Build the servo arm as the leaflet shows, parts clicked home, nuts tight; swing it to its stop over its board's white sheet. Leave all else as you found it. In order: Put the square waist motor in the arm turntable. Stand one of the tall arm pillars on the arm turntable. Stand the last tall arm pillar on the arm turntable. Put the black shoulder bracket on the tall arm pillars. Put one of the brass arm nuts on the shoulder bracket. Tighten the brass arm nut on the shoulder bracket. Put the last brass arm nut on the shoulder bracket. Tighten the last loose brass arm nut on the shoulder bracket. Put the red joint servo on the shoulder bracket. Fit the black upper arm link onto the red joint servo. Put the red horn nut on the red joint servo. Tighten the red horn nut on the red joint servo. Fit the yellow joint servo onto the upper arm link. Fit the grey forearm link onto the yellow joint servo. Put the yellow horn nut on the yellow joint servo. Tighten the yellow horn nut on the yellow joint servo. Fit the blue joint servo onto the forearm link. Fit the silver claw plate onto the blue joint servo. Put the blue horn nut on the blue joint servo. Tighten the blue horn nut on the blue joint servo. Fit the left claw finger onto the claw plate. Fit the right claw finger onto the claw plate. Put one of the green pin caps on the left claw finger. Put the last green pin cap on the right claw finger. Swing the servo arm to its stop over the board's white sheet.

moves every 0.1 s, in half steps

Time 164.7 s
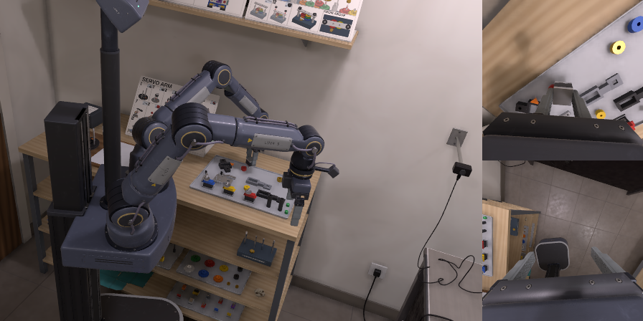C531 R561696510500600500500500400110e485626492 L542767688500600500552500415035e494654657

L388482508500462500500
L387482509499462502500
L388482508499462502500
L393484509500464500500
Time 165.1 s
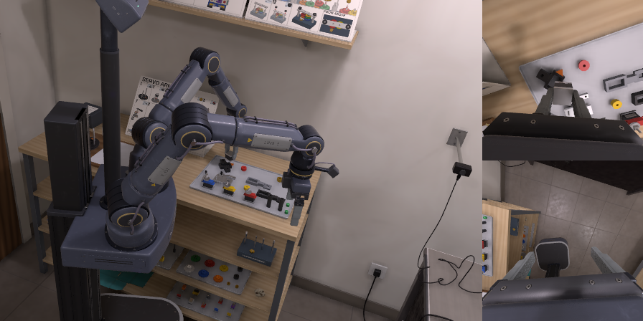C531 R561696510500600500500500400110e485626492 L521764690500600500572500431035e482643657

L393484509500464500500
L391482507500464500500
L391482507500462500500
L388482508500462500500
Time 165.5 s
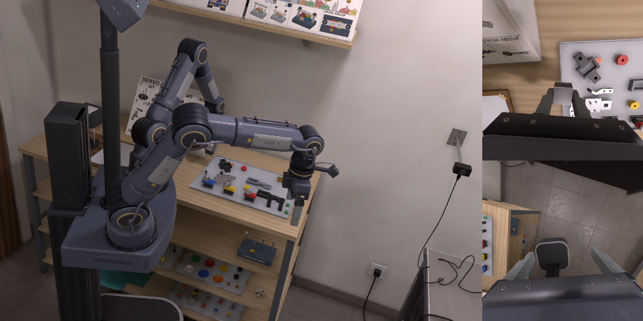C531 R561696510500600500500500400110e485626492 L495760693500600500590500457035e471636656

L390484509500462500500
L391484507499462502500
L391484507499462502500
L390482509500464500500
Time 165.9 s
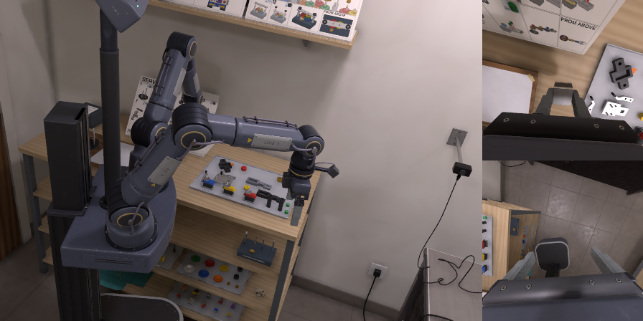C531 R561696510500600500500500400110e485626493 L474757695500600500598500481035e460632655

L390482509500464500500
L388482508500462500500
L391484507500462500500
L390484509502462501500
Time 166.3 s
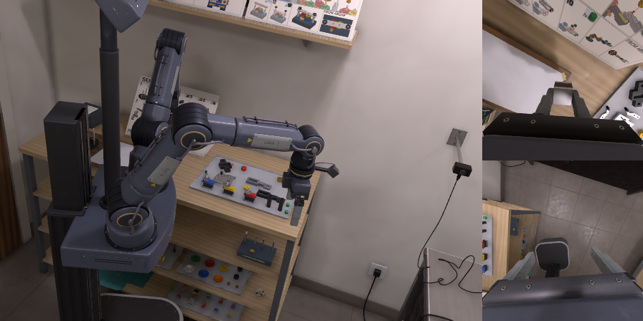C531 R561696510500600500500500400110e485626493 L450754697501600500600499509035e453630654

L390484509502464501500
L391484507499464502500
L390484509499462502500
L393484509500462500500
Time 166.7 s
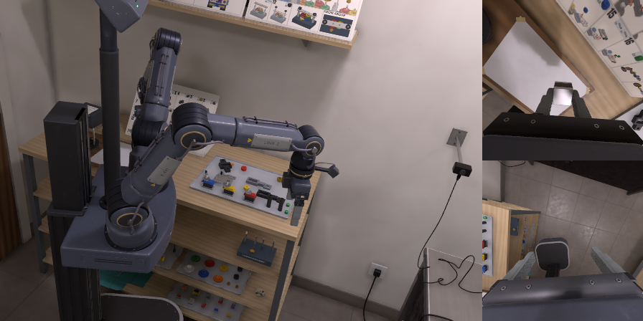C531 R561696510500600500500500400110e485626493 L423751700500600500591500541035e448631657

L391482507500464500500
L388484508502464501500
L388484508502462501500e464524528
L391484507500462500500
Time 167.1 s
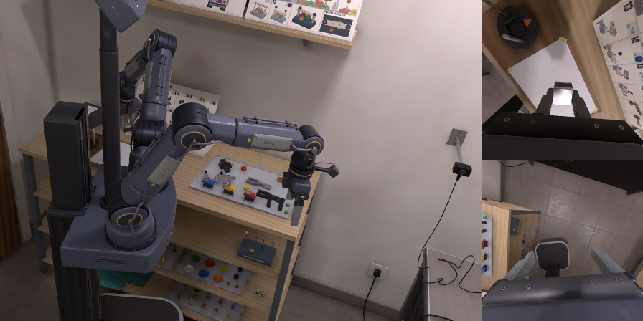C531 R561696510500600500500500400110e485626493 L403748702500600500579500562035e442636663

L388482508500462500500
L391484507502464501500
L391484507502462501500
L391488507500462500500
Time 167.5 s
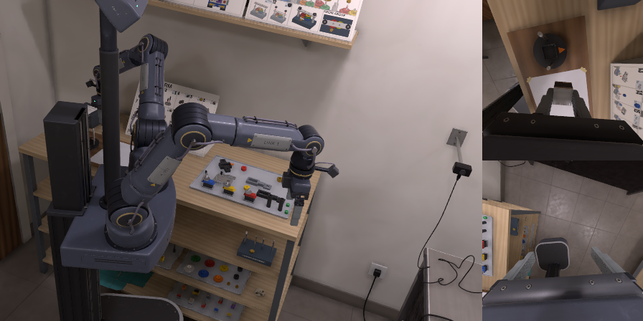C531 R561696510500600500500500400110e485626493 L376744704500600500554500584035e432644670

L397496507500466500500
L414508504502472501500
L440518502502478501500
L472518501
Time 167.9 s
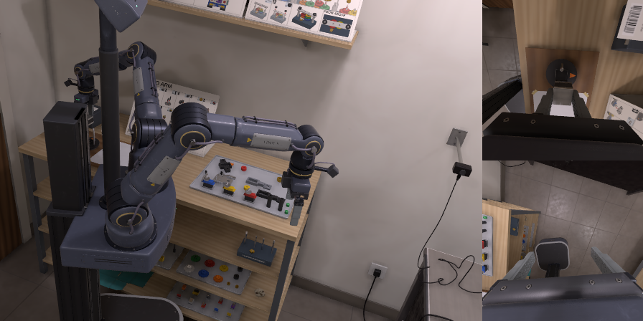C531 R561695510500600500500500400110e485626493 L357746706500600500535500594035e422654675

L490514500
hold
L500500497
hold
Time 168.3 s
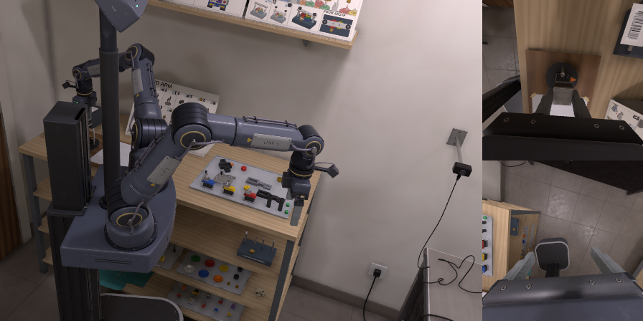C531 R561696510500600500500500400110e485626493 L356748706499600500534500594035e420656676

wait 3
L500498497
hold
hold
L504500495500498500500
L506506492
L503522492500498500500
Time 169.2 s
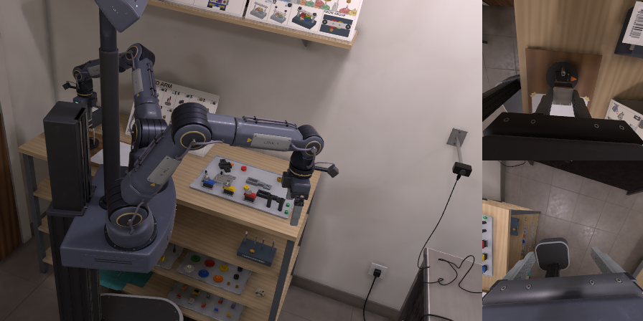C531 R561696510500600500500500400110e485626493 L357749706500600500533500594035e421656676

L501542496
L500550497
L498550499
L500550497
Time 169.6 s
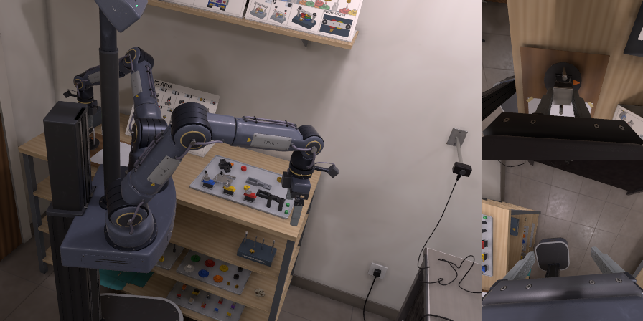C531 R561696510500600500500500400110e485626493 L357759705500600500533500595035e419661678

L500548497
L500528497
hold
hold
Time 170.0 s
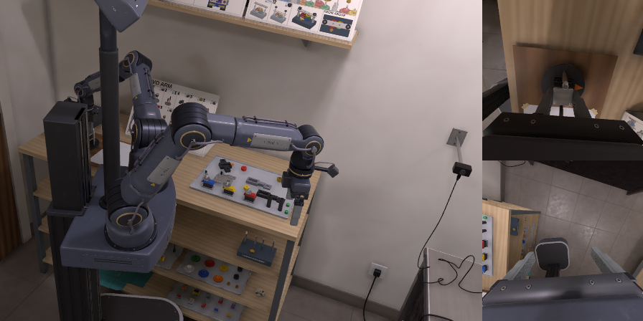C531 R561695510500600500500500400110e485626493 L357766705500600500533500595035e418664680

hold
L498498499
L497498500
hold
hold
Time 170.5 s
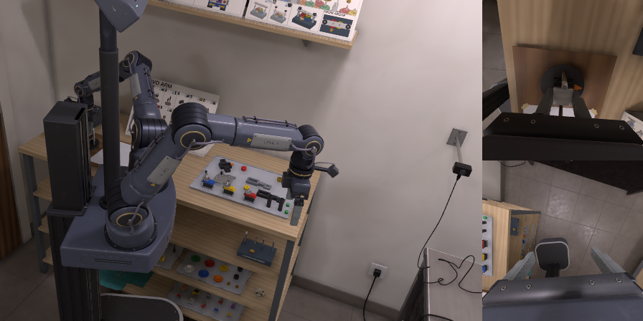C531 R561696510500600500500500400110e485626493 L357766705499600500533500595035e417665680

hold
L500500497
L500504497
L500508497
L498508499
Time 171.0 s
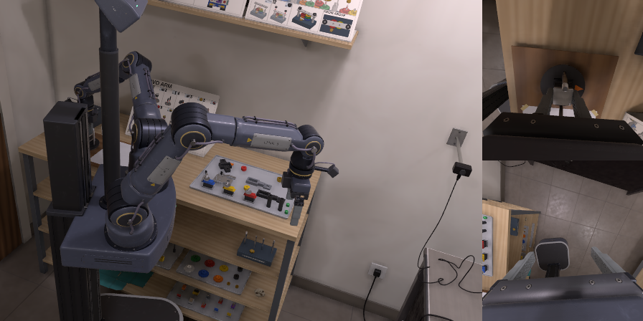C531 R561696510500600500500500400110e485626493 L357767705500600500533500595035e417665680

L498508499
L500508497
L498508499
L498504499
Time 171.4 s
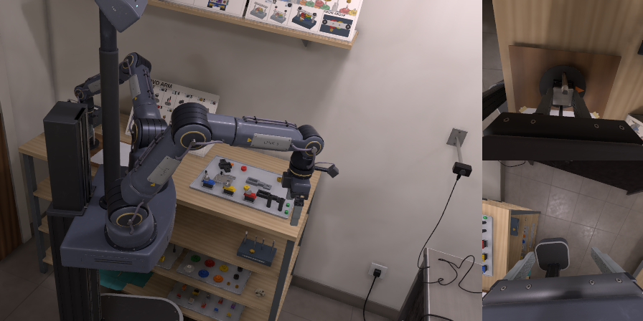C531 R561696510500600500500500400110e485626493 L357770705500600500533500594035e417667680

L498502499
L498504499
hold
L498502499
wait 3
L498500499500500500514
L498500499500500500507
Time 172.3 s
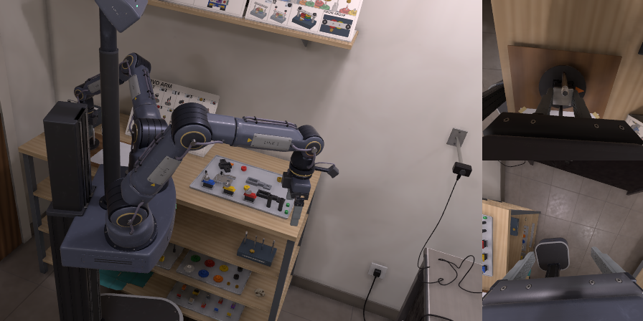C531 R561696510500600500500500400110e485626493 L357770705500600500533500594035e416667680

hold
hold
L500496497
L500478497
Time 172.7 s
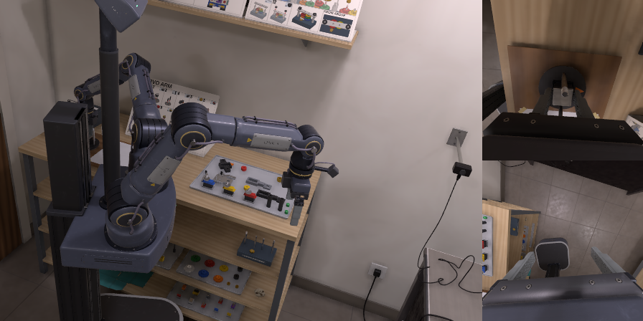C531 R561696510500600500500500400110e485626493 L357770705500600500533500594042e416667680

L501458498
L506432499
L514416498500500500492
L528420499
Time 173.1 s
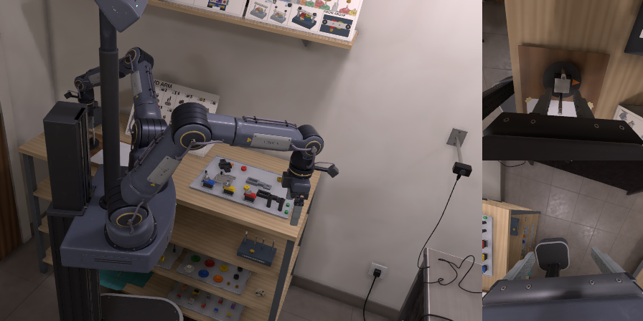C531 R561696510500600500500500400110e485626493 L358757705500600500533500594042e420659677

L544438501500502500500
L569464502
L593488500500504500500
L606502500
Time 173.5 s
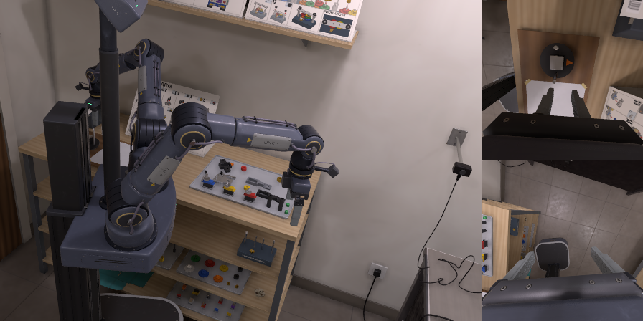C531 R561696510500600500500500400110e485626493 L373748706499600500534500594034e431648673

L612504498498504499500
L608504494
L606504493500504500500
L609504490
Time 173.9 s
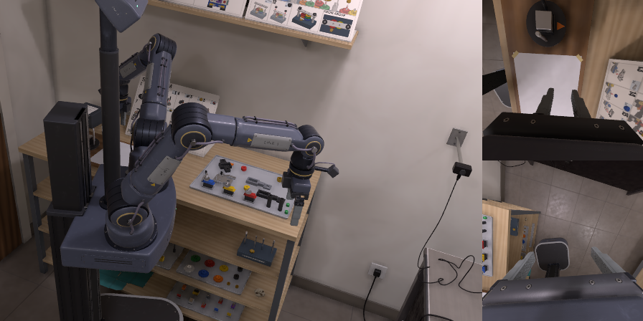C531 R561696510500600500500500400110e485626493 L397750705499600500537500593034e444640667

L607504489501504498500
L611506487500504497500
L609506483498504499500
L607504481
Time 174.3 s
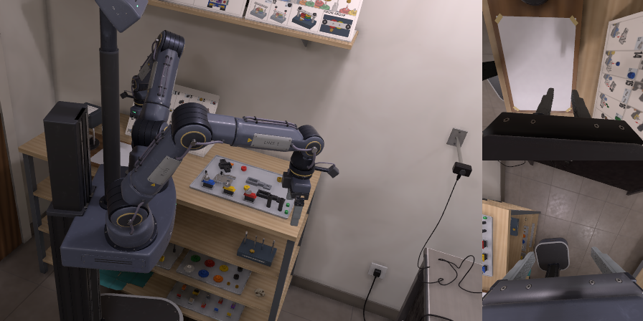C531 R561696510500600500500500400110e485626493 L421751702500600500540500592034e452634660

L607504479500504500500
L604504476
L605504475501504498500
L602506472501504498500
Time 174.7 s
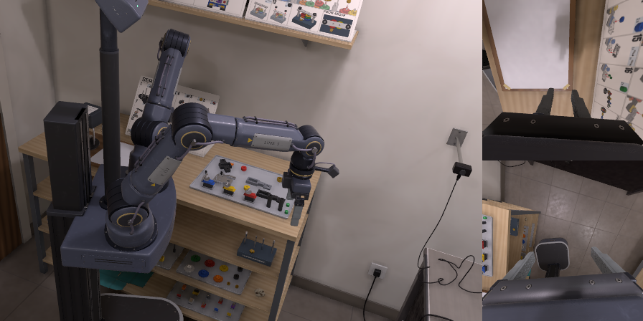C531 R561696510500600500500500400110e485626493 L442752698499600500542500591034e457630653

L603506468498504499500
L604504466498504499500
L602504465
L600504461501504498500
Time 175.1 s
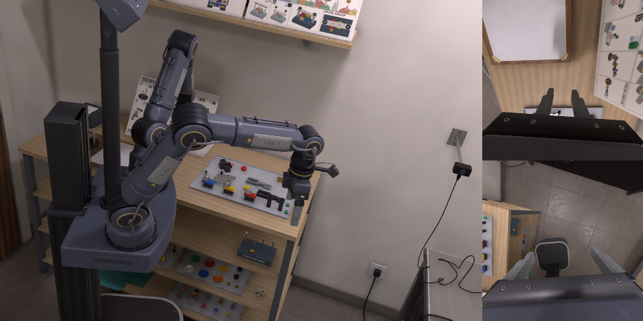C531 R561696510500600500500500400110e485626493 L468754690499600500544500590034e464629649

L598504457
L601504454500504500500
L598506454500504500500
L598506451498504499500
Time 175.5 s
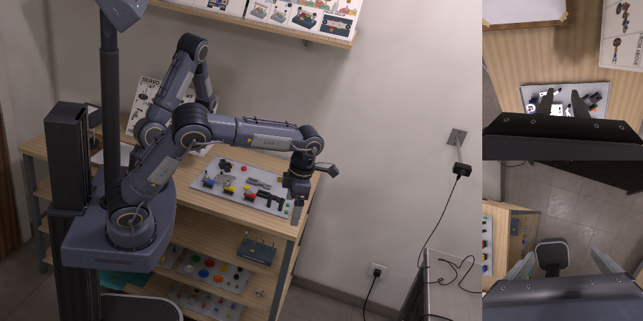C531 R561696510500600500500500400110e485626493 L488755682499600500547500588034e474629644

L593504451498504499500
L596504447501504498500
L597504443501504498500
L592504442
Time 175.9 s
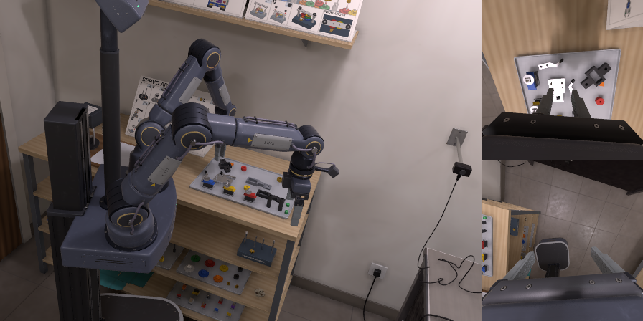C531 R561696510500600500500500400110e485626492 L511756669499600501550500587034e485631636

L592504439498504499500
L587504438
L587504436500504500500
L587506433500504500500
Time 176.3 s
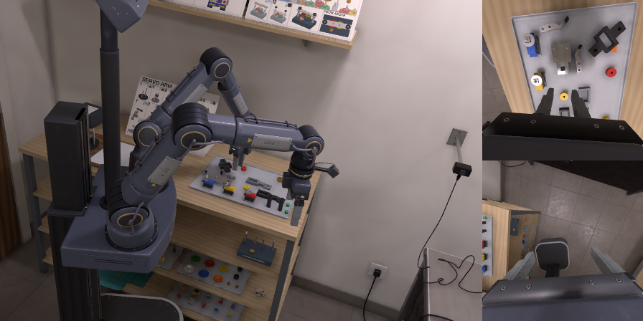C531 R561696510500600500500500400110e485626492 L531758656499600500552500586034e496635627

L585506432501504498500e540524460
L584504433500504497500e538526461
L582504429498504499500e538530456
L580504428500504500500
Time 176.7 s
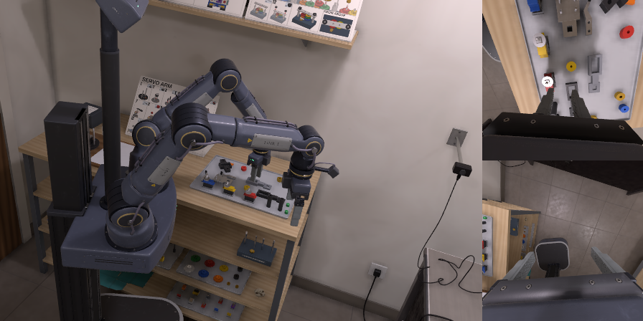C531 R561696510500600500500500400110e485626492 L550759641499600500554500584034e504641617

L576506430
L561512441500502497500
L542520459500502497500
L520518480500502500500
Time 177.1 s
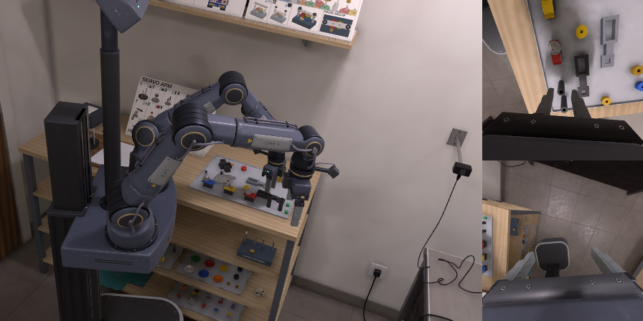C531 R561696510500600500500500400110e485626492 L564762628500600500556500583034e511648609

L505514494
hold
L497502500
hold
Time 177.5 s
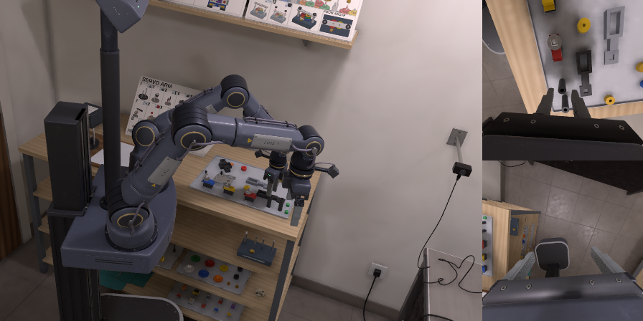C531 R561696510500600500500500400110e485626492 L564764627499600500556500583034e512650609

hold
L497518500
L496536499
L497532498
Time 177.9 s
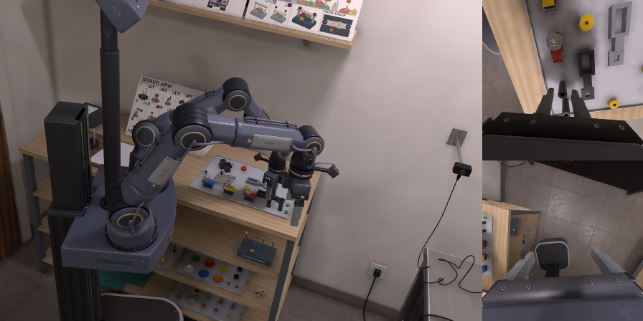C531 R561696510500600500500500400110e485626492 L564769627499600500556500583034e514652609

L498516499
L497506500
hold
hold
L500498500500500500474
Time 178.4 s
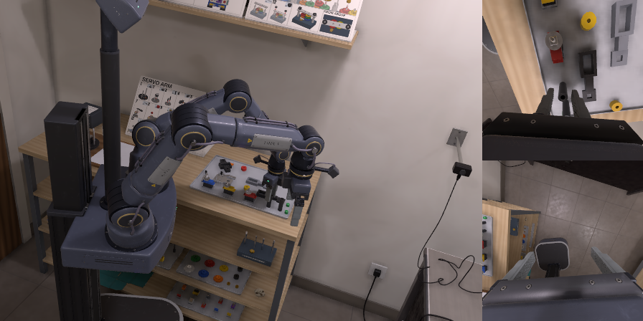C531 R561696510500600500500500400110e485626492 L564771627499600500556500583034e515654609

hold
L497498500
hold
hold
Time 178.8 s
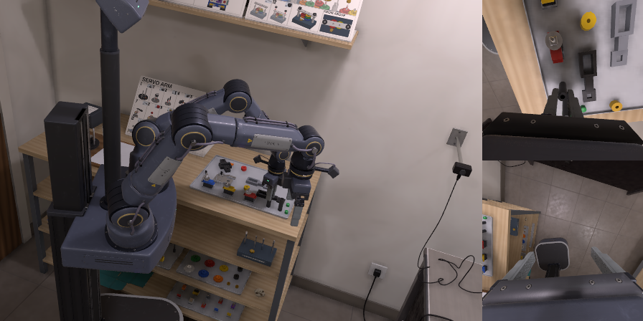C531 R561696510500600500500500400110e485626492 L564771627499600500556500583017e515654609

hold
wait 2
L498482499
L496464502
L489452511
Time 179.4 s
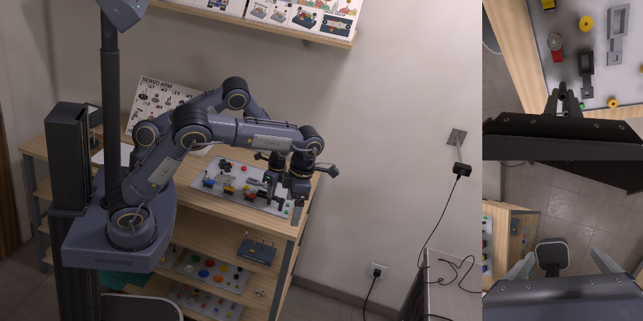C531 R561696510500600500500500400110e485626492 L564766627499600500556500583017e513651609

L479450524
L460458545
L442470566500498500500
L430480578
